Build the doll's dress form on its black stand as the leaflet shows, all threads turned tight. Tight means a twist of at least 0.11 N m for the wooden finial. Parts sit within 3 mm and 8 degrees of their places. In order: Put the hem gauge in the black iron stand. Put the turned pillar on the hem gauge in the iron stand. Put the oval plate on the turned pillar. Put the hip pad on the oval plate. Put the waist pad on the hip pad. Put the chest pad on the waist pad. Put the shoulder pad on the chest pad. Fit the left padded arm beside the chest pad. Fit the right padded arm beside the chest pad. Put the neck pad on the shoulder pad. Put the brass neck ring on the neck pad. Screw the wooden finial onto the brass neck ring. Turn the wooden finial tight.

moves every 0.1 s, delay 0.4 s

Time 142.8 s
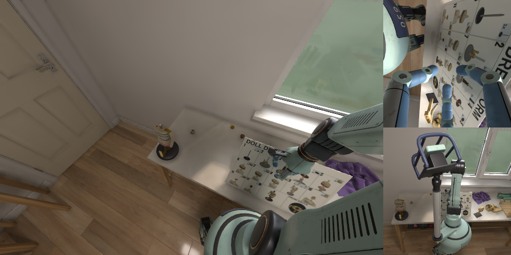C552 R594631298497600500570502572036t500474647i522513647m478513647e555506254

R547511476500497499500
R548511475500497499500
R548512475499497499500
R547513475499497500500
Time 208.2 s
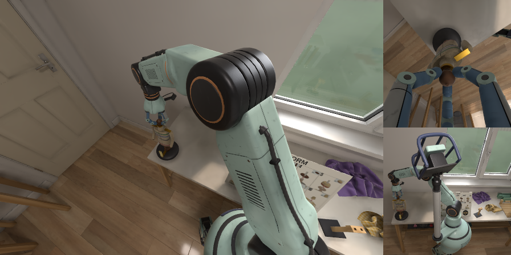C552 R461620356498600499489499401023t500481646i517509646m483511646e515531294

R500499500499553500500
R500499500499554500500m508493496
R500499500499554500500i489496495
R500500501499552499500i490496495
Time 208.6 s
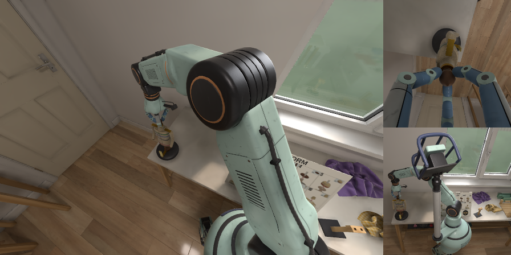C552 R461620356498600499422498438023t500481646i517509646m483511646e516530294

R500499501499552499500t500506497m507494496
R500499501499553500500i490496496
R500500501499553500500
R501500500499553499500t500508497i489496495m508494496
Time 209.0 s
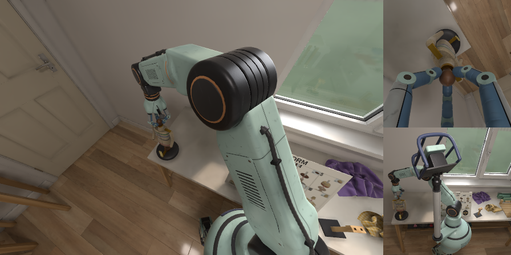C552 R461620356497600499401497513023t500481646i517509646m483510646e516530294

R501499500499553499500t500509496i487495494m509493495
R501499500499553500500
R501499500499552500500t500509496
R501499500499553499500
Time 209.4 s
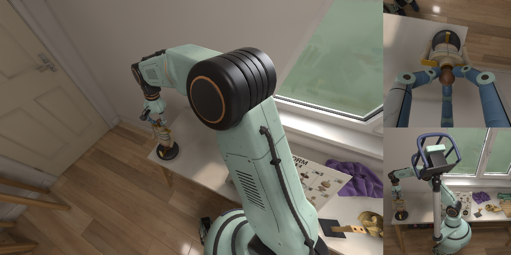C552 R461620356497600499439499580023t500480646i517509646m483510646e515530294

R501499500499553499500
R501499500499554500500
R501499500499554500500i488496495m509493496
R501499500499552499500
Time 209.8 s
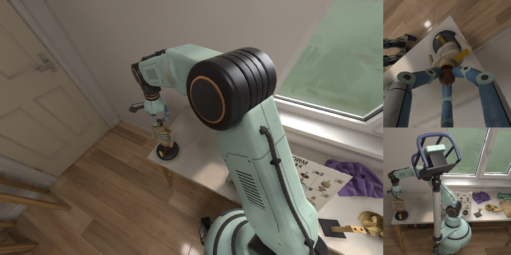C552 R461620356497600499514501599023t500481646i517509646m483510646e516530294

R501500500499552499500
R501500499499553499500
R501499499499553500500t500508497i490496495m509494496
R500499499499550500500m508495496
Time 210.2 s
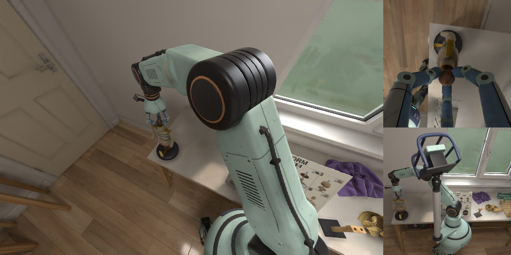C552 R461620356497600499581503558023t500480646i517509646m483510646e516531294

R500500499500540499500i491496496
R500500499500528499500t500507497i491497496m507495496
R500499499500515500500i492497496m507495497
Rm506495497
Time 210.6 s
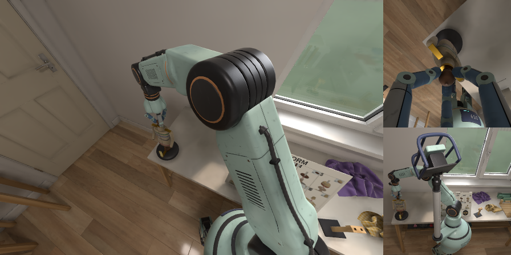C552 R461620356497600499599502483023t500480646i516509646m482509646e516531294

hold
R500500500500500500500
Rt500506498i493498498m505496498
R500499500500498500500t500502499i498499499m502499499
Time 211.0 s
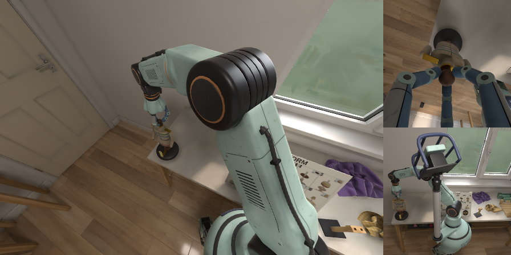C552 R461620356497600499582502443023t500480646i517509646m482510646e516530294

R500499500500496500500t500499500i501500500m499500500
R500500499500492500500t500497500i503501500m497502500
R500500499500486500500t500496500i503502500m497502500
R500500500500476500500
R500500500500467500500i502501500
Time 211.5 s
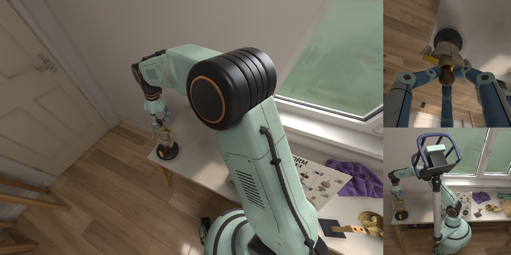C552 R461620356497600499582502443024t500480646i517509646m482510646e516530294

R500500500501458501500t500499500i502501500
R500500500501451501500
R500500500501449500500i501501500
R500500500501449500500
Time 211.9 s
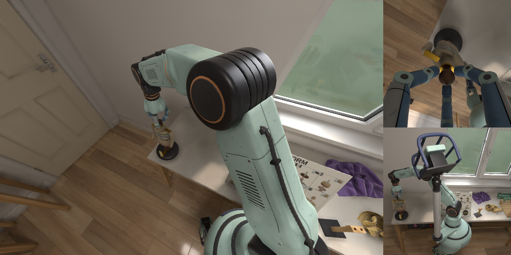C552 R461620356498600499593502463031t500476646i520511646m479512646e515531294

R500500500501449501500
R500500500501449501500
R500500500501448500500
R500500500501449500500
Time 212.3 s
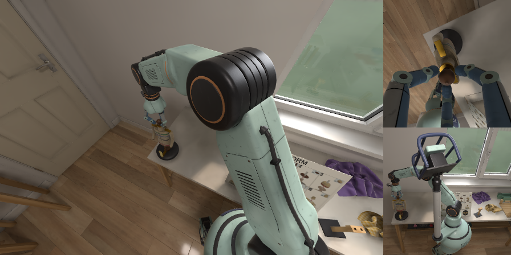C552 R461620356498600499595502531033t500475646i522512646m478512646e515530294

R500500500500449501500
R500500500500448501500
R500500500501448500500
R500500500501448500500
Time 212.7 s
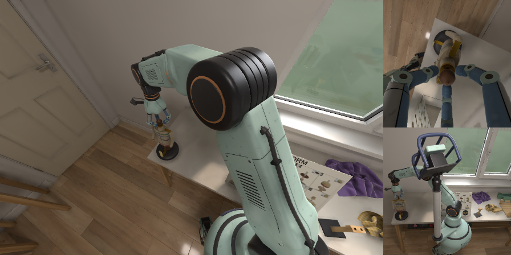C552 R461620356498600500546501589034t500475646i522512646m478512646e515530294

R500500500501448500500
R500500500501449501500
R500500500501449501500
R500500500501449500500
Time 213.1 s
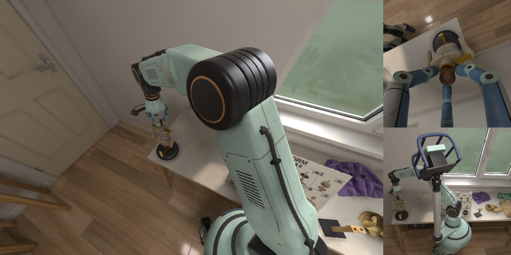C552 R461620356497600499471500596034t500475646i522512646m478512646e515530294

R500500500501449500500
R500500500501449500500
R500500500501448500500
R500500500501448500500
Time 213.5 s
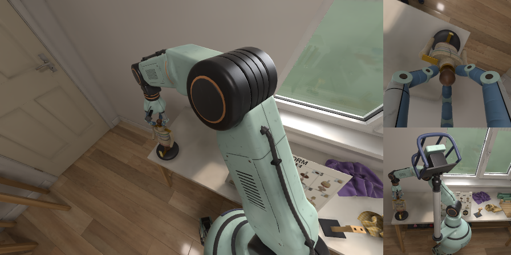C552 R461620356497600499412498548034t500475646i522512646m478512646e516530294

R500500500500448501500
R500500500500449501500
R500500500501449500500
R500500500501448500500
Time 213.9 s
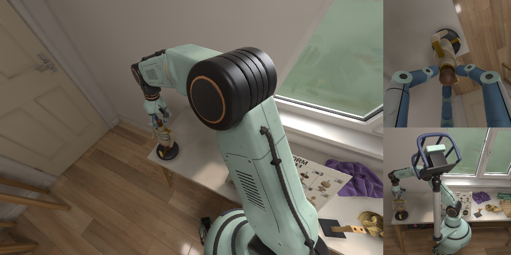C552 R461620356498600500404498473034t500475646i522512646m478512646e515530294

R500500500501449501500
R500500500501451501500
R500500500501461501500
R500500500501472500500
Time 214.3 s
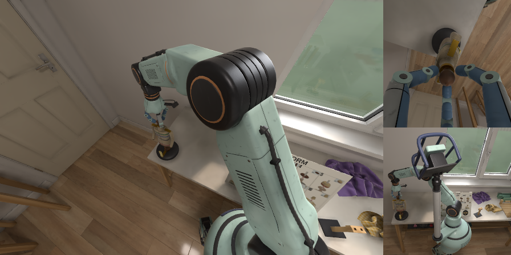C552 R461620356498600499450498413034t500475646i522512646m478512646e515531294

R500500500500485500500
hold
R500500500500500500500
hold
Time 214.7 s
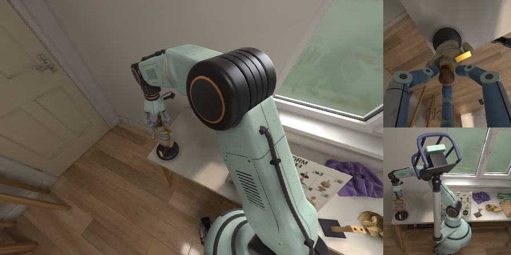C552 R461620356497600499517500401034t500475646i522512646m478512646e515530294

Rt500505500i496498500m504498500
R500500500500502500500
R500500500500505500500t500505500m504498500
R500500500500509500500t500500499i496498500m504498500
R500500500500513500500t500507497i492496496m508496496
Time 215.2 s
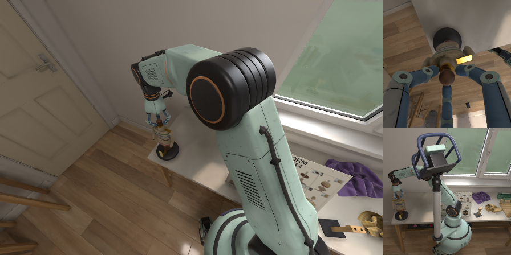C552 R461620356498600499530500405034t500475646i522512646m478512646e515530294

R500500500500523500500t500516493i482490490m518489490
R500500500499533500500t500523488i474485482m526484481
R500499500499542499500m525484482
R500499500499549499500t500521489m524484483
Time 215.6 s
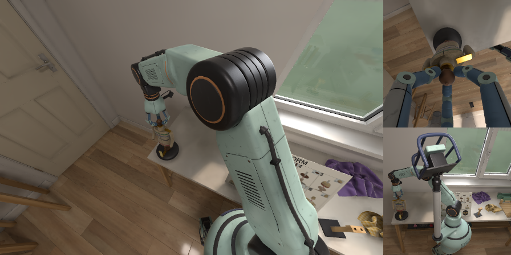C552 R461620356497600499523500403026t500479647i518510647m482510647e515530294

R500499499499551500500t500520490i476486484
R501499499499552500500i475486484m523484484
R500499500499552499500
R500499500499551499500
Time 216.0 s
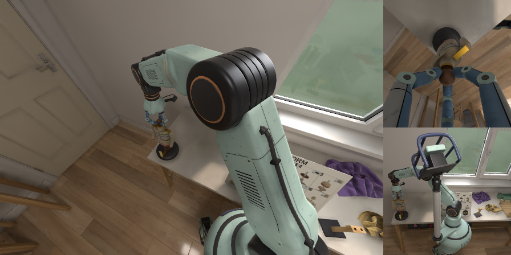C552 R461620356498600499477499403021t500481646i517509645m485510646e515531294

R500499499499552500500
R500499499499552500500
R500499499499551500500
R500499499499552500500t500519490i476487484m522483484
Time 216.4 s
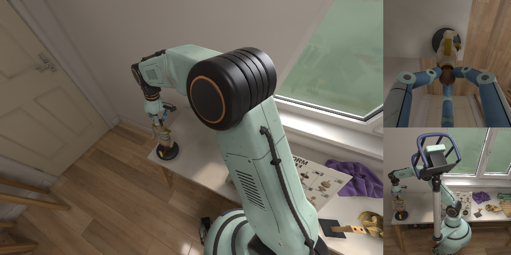C552 R461620356498600499416498446021t500481646i517509645m485510646e515530294

R500499500499552500500
R500499500499551500500
R500499499499552500500
R500499499499552500500
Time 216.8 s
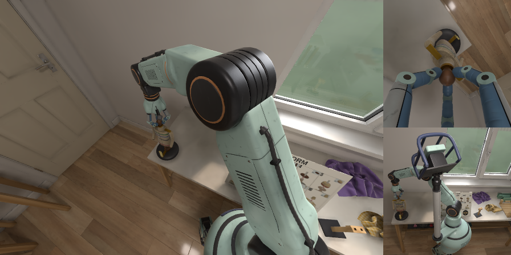C552 R461620356498600500402498520021t500481646i516509645m484510646e515530294

R500499499499551500500
R500499499499552500500
R500499500499552500500
R500499500499553500500
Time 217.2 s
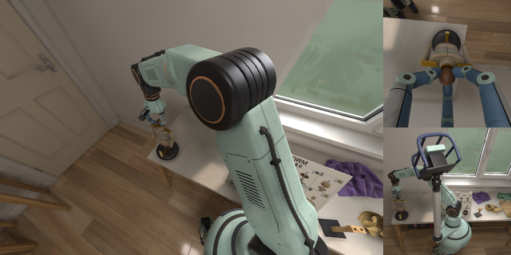C552 R461620356498600500445499584021t500481646i516509645m484510645e515530294

R500499499499553500500t500520490m521482484
R500499499499551500500
R500499500499551500500
R500499500499552500500
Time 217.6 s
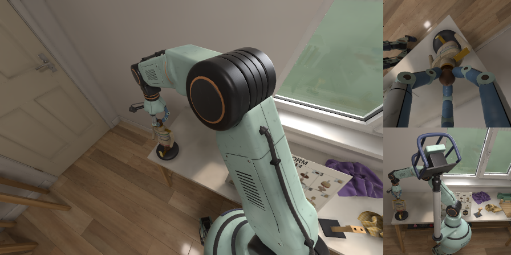C552 R461620356498600499518501598021t500481646i517509645m485510645e515531294

R499499500499552499500
R500500500500498500500i473491484m519481485
Ri472494485m517477485
hold
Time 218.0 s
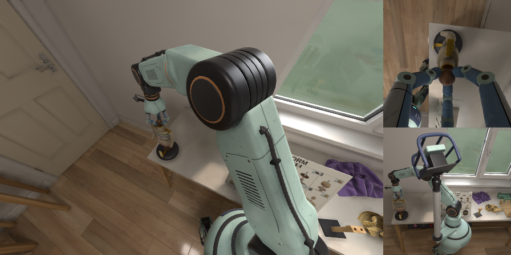C552 R461620356498600499582503557021t500481646i517508645m485510645e515530294

hold
hold
R501500498500505500500
R501500498500509500500t500519490i475493486
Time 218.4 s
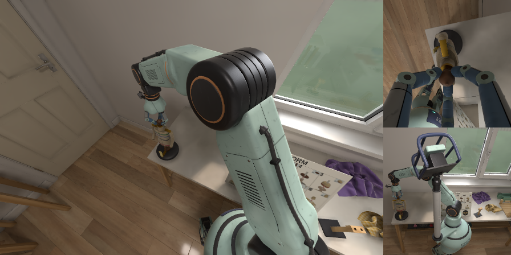C552 R461620356497600499591503542021t500481646i516507645m484511645e515531294

R501500499500511500500
R501500499500511500500
R501500499499512500500i474495486m518477485
R500500500500497500500
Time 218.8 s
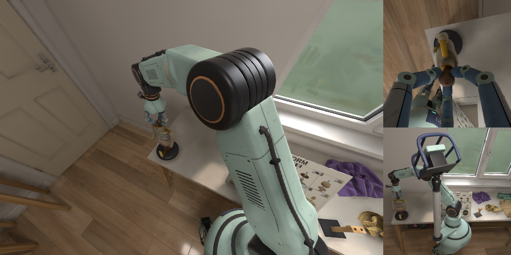C552 R461620356497600499592503539021t500481646i516507645m484510645e516530294

Ri473497485m516476485
hold
hold
Ri473497486m517476485
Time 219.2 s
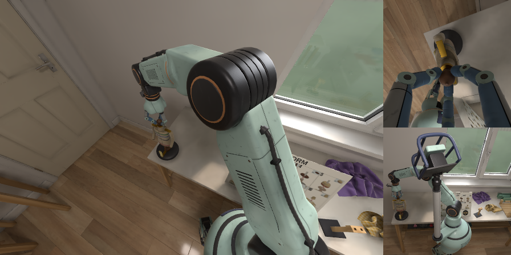C552 R461620356497600499597503525021t500481646i518505645m485512645e516530294

Rt500512494i483498492m513488492
Rt500502499i497500499m502497499
Rt500498500i501501500m499501500
Rt500496500i503502500m497501500
Rt500492500i506505500m493503500
Rt500479500i518513500m480510500
Rt500470501i526518501m473514501
Rt500465501i531520501m468518501
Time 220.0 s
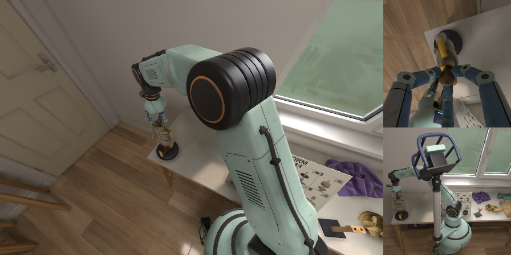C552 R461620356497600499595503532024t500480646i519507646m483512646e515531294

Rt500463500i533520500m467518500
Rt500474500i527516499m473515499
Rt500484499i517510499m483509499
Rt500493499
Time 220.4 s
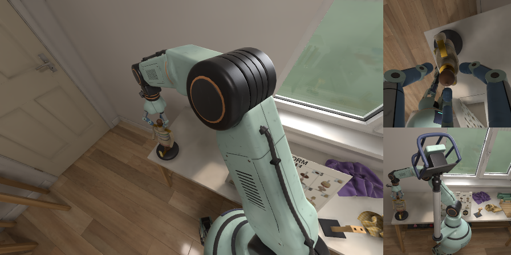C552 R461620356497600499595503531063t500459647i534518646m466520646e515530294

Rt500496499
hold
hold
hold
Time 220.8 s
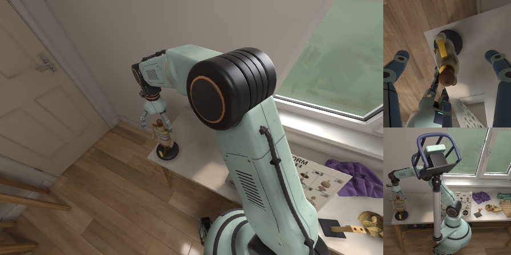C552 R461620356497600499595503531142t500421647i569539647m431540647e515530294

Rt500501500
hold
hold
hold
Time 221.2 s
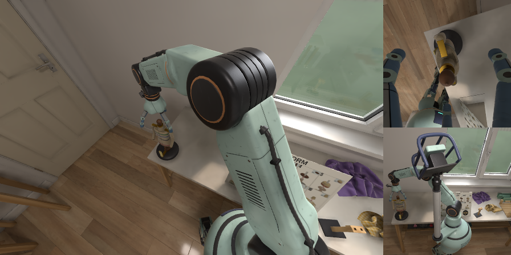C552 R461620356497600499595503531142t500418646i571541647m429541647e515530294

R500496500
R500488500
R501481499
R502475498
R504473495
R507474491
R510476487
R512478485
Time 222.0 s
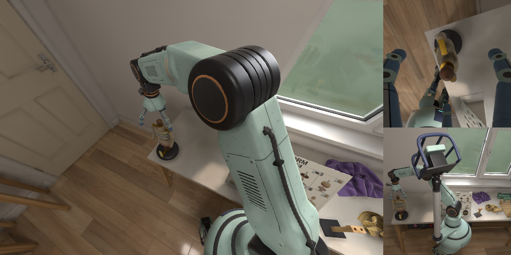C552 R461616356497600499595503531142t500418646i571541647m429541647e516529293

R513482484
R511486487
R508490491
hold
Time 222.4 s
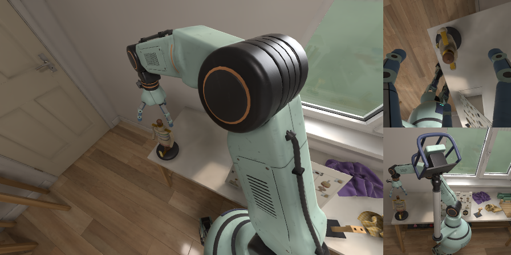C552 R464605352497600500595503531142t500418646i571541647m429541647e520524288

R500499499
hold
hold
hold
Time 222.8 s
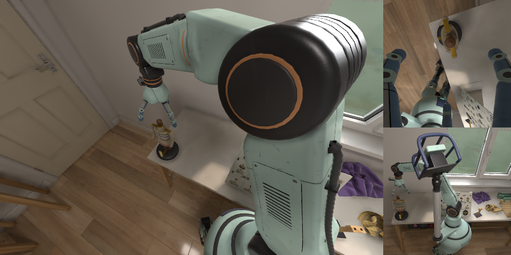C552 R469598347497600500595503532142t500418646i571541647m429541647e525519283

hold
hold
hold
hold
